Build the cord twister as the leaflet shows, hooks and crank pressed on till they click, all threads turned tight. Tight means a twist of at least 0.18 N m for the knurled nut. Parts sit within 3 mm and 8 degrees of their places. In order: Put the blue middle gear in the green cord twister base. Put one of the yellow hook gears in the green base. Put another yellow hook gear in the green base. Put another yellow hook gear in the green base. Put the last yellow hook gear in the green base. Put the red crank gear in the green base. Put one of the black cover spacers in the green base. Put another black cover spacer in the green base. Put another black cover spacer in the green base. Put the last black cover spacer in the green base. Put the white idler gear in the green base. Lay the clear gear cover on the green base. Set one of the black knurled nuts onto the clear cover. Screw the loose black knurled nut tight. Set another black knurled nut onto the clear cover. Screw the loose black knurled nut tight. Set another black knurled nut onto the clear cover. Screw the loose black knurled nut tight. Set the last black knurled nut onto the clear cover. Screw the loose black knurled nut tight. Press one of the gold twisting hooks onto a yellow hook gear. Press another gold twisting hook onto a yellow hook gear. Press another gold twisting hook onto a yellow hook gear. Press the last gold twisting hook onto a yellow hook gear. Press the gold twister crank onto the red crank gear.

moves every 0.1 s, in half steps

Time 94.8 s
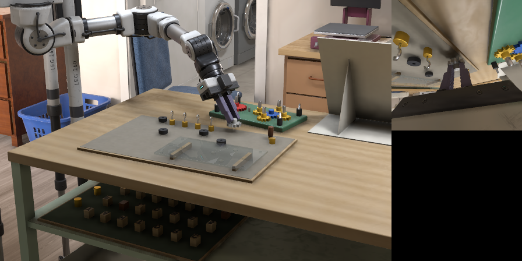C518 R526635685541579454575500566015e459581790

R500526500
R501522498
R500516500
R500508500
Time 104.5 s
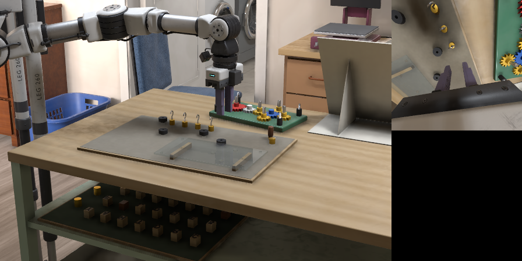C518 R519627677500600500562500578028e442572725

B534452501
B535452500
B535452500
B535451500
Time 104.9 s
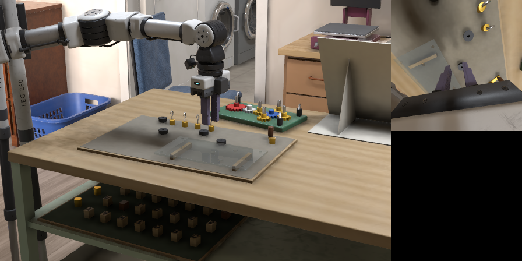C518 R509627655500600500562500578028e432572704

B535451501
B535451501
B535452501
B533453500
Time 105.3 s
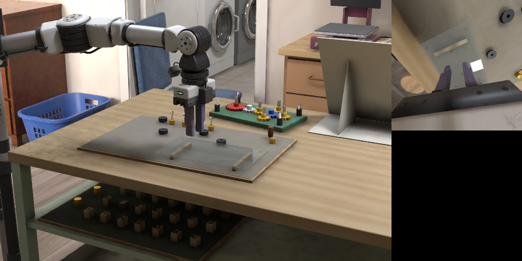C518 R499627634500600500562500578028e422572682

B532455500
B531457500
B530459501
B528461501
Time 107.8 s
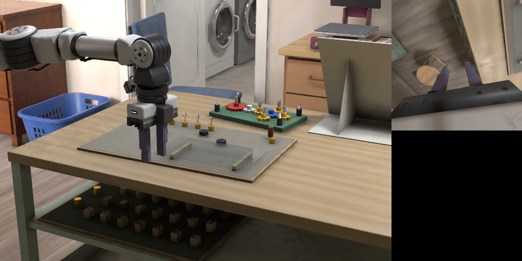C518 R478621578500600500563500578046e400570626

R491502405500502500540
R492506421500500500540
R494506446500500500540
R495508467500500500540
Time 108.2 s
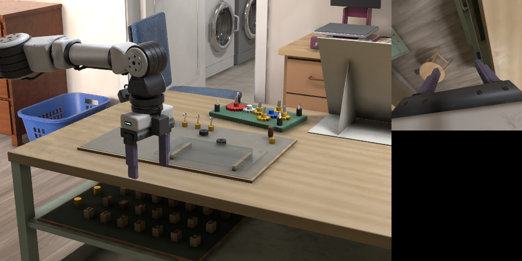C518 R476622564500600500563500578091e400572612

R498506486500500500527
hold
hold
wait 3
R501500498
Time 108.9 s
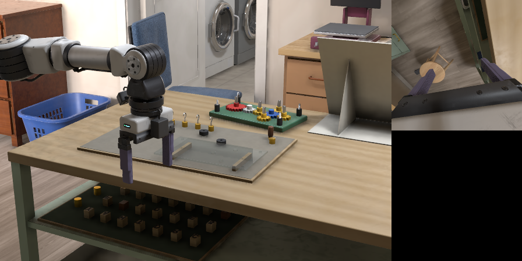C518 R476623563500600500563500578110e400572610

R506500487495502497500
R513500471485500493500
R524496449475500488500e501500503
R533490429464498483500e499492506
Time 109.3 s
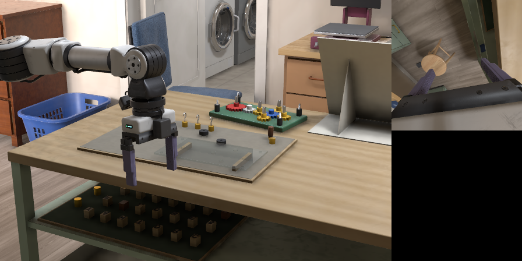C518 R479622555505599488563506577110e400573610

R541480411456496480500e497496501
R548466401447492476500e502494505
R554450393441490475500e498496504
R559434397437486473500e501496507
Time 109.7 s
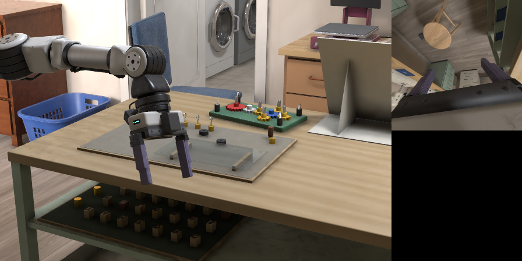C518 R489615536521587455561524575110e400572610

R561418403436482472500e503500508
R562410419437480473500e500498509
R561404436440478477500e498496504
R559406454444476478500e499494506
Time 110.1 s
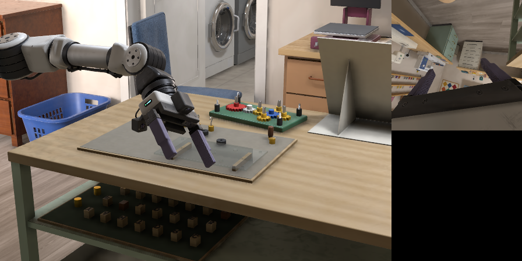C518 R501597521542557429557544569110e400571609

R551414471451476482500e500496509
R543428487460480486500e498498510
R533444495469484490500
R522466499481488493500
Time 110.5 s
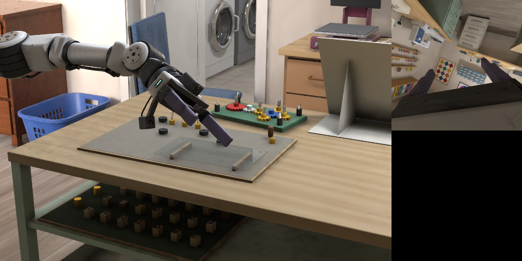C518 R508585518554536424553556564110e400571610

R510486498
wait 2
R500500500
hold
R500500500498500499500
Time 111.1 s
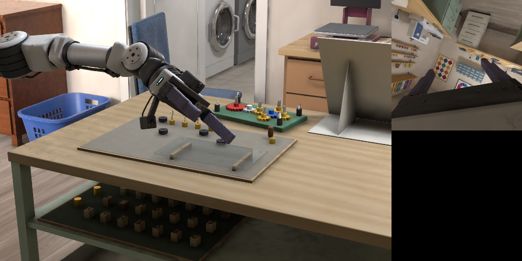C518 R509583518557533424552557564110e400571610

R502496501
R506488501495496497500
R513474500488492497500
R521464503480488495500
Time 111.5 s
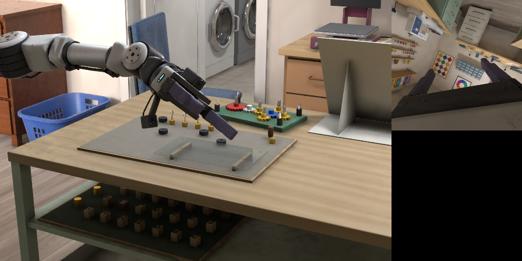C518 R511580518560527425550560562110e400571610

R527454508474484494500e500496500
R534446516468478492500e499492502
R539436525465474490500e499494502
R543432535460470490500e500496500
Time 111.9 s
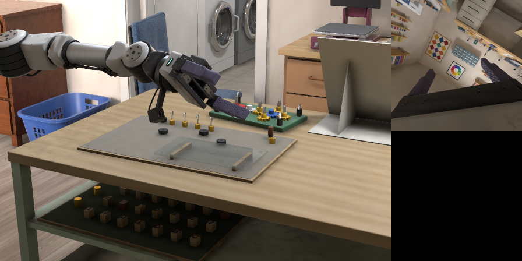C518 R518568522572508431545571555110e400570610

R547430551458464491500
R548432568455458492500
R546436585453454491500
R545444603452450493500
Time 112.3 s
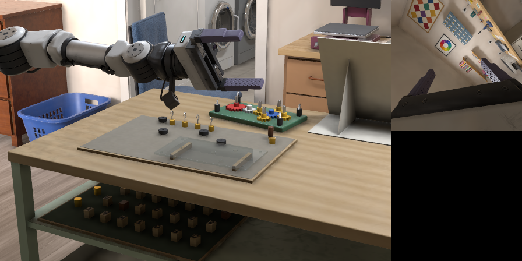C518 R527555536588486455535584542110e399569611

R540456618452446495500
R530472631453440498500e497496496
R516490640455438501500e499490497
R503502645457436502500e497490496
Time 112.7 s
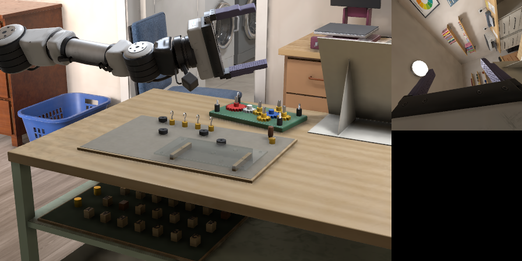C518 R532551562598478499522594525110e399567611

R489518647460434506500e497494496
R474532640463434509500e498494495
R459542631466436511500e500492496
R446546621470436512500e498496495
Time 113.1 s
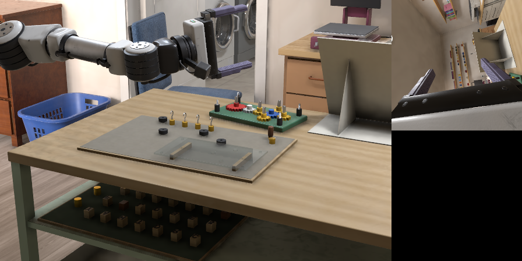C518 R527558590588489545509599507110e399566611

R439550608474440512500e501498494
R434550590478444514500e499498493
R430546575482448516500e499498493
R430540560484454515500e499498493
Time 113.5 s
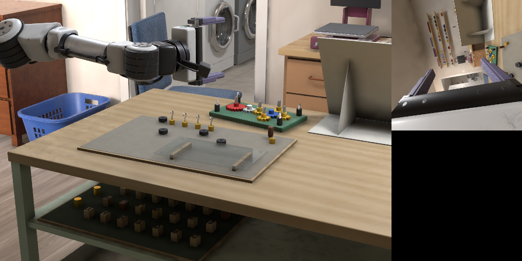C518 R515566606569503572500600495110e398565612

R436534547487460514500e499500493
R446528536490466511500e497500492
R455522525491474509500
R468516516495482506500
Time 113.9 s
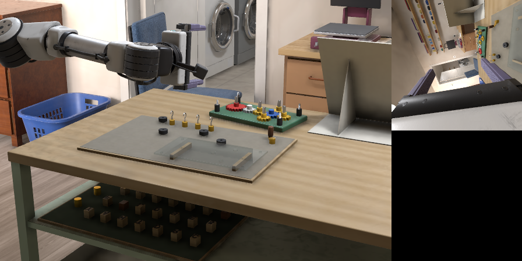C518 R503572614548515586494599487110e398564611

R481508509496490503500
R492504503499494502500
hold
hold
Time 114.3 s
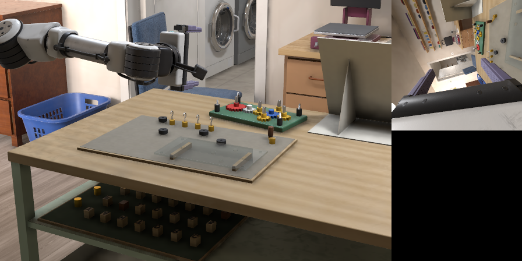C518 R501573615545516588493599486110e398565611

hold
R502512501
R502528501
R503556499500502500500
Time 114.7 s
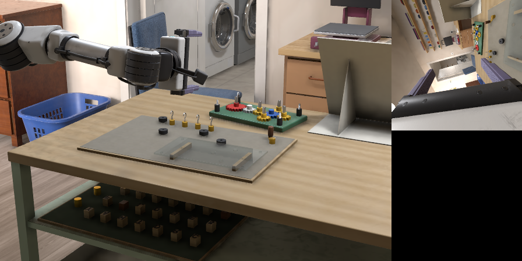C518 R501577615545516588493599486110e399566611

R503578499
R505606498e507544503
R504618500
R505616498
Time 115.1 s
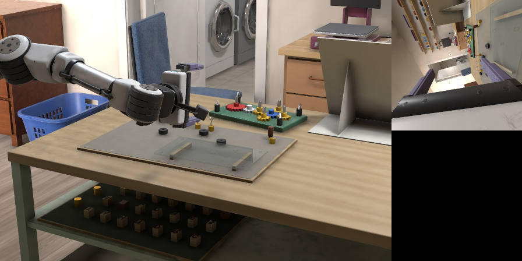C518 R502597615545516588493599486110e400574612

R504598497
R504570497500502500500
R503542499
R504520502
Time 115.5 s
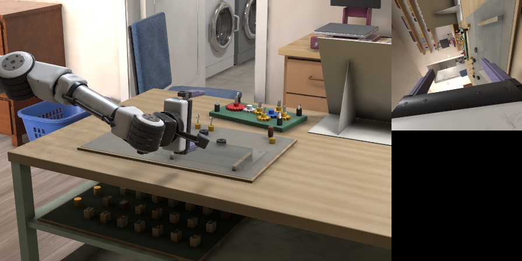C518 R503610614546515587493599486110e401583610

hold
hold
hold
R499506502
R501516503499500502500
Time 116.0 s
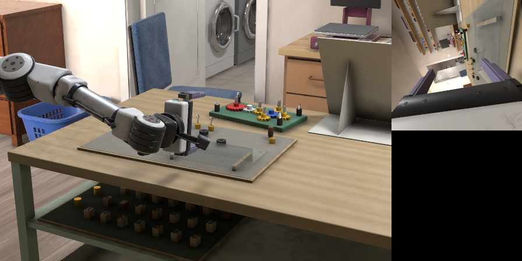C518 R503611614546515587493599486110e401584610

R505532504
R507544503
R505552503
R504554502
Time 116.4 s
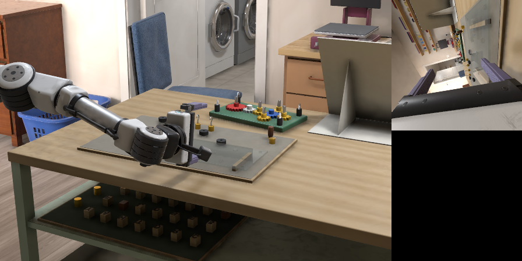C518 R504619615546516587492599486110e401590608

R501544503
R501530503
R502514505
R505506509
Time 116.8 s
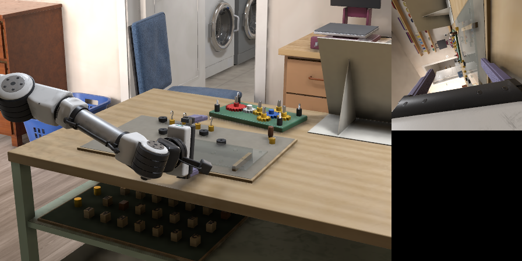C518 R505625616546516587492599486110e400595606

R508502515
R509500518
R509500518
R508500517499500502460
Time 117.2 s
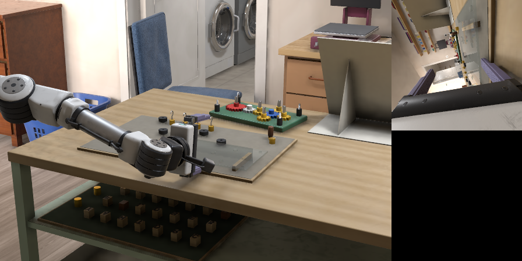C518 R506626619546516587492599486110e400595606

R506500511499500502460
R504500506496500503460
R503500504494500504460
R504500506489500506460
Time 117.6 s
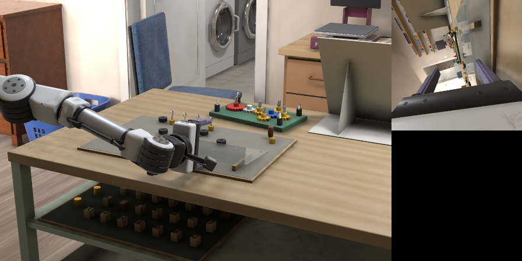C518 R507626620546518587491598484084e400595607

R504500511486500507460
R504502511485500508460
R505502509483500508464
R505504509482500509500
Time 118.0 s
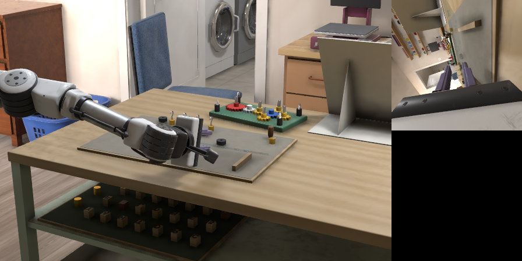C518 R508626622544530584485595473020e401592610

R505504509482500509500
R505504509485500508487
R503502504489500504500
hold
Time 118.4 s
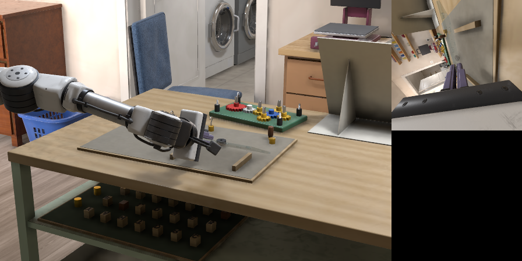C518 R509627624542541581480591464005e401591611

R500498500500500500500
R499496502
R500488500
R500472500e502478505
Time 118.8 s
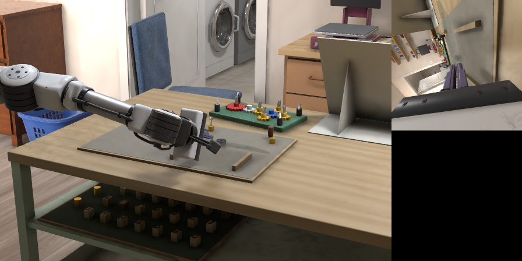C518 R509626624542542580480591463005e401590612

R500444500500504500500e504454520
R499418497500506500500e501438536
R481400489500508500500e498420561
R459394474501510498500e491406575
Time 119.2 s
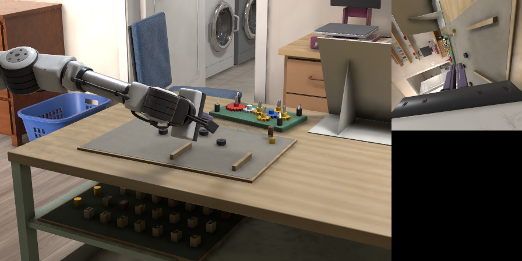C518 R508612623545542579479591463005e402579618

R428422460503514499500e484410587
R405452447502514501500e480424577
R391480440500512500500e479442563
R387492439500512500500e481454546
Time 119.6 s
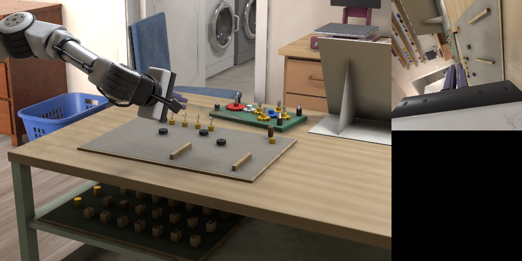C518 R493601615552541575476591466005e398563634

R397502446500510500500e486468531
R414506453500508500500e491478515
R438508467
R461508480
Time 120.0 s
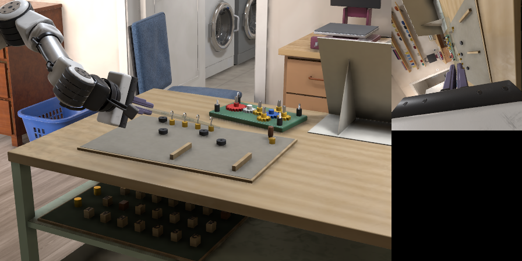C518 R473601604557541571474591468005e395558639

R482506492
hold
hold
hold
B499501500
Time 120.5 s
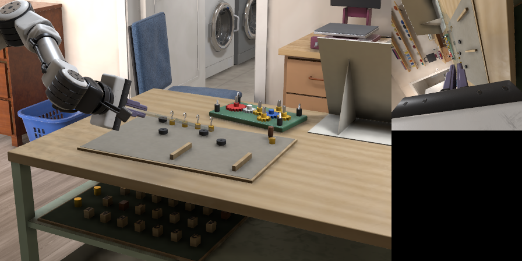C518 R471602603557542571474591468005e396558639

B497505500
R500500500 B494511500
B490517500
B486523499
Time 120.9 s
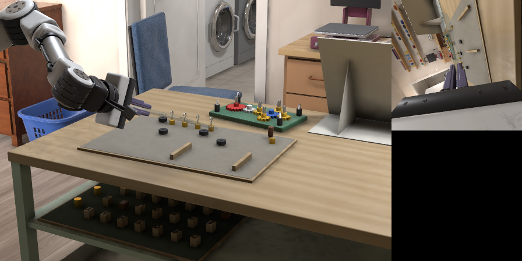C518 R473602608557542571474591468005e398558642

B483528499
B481533499
B478537500
B476541499
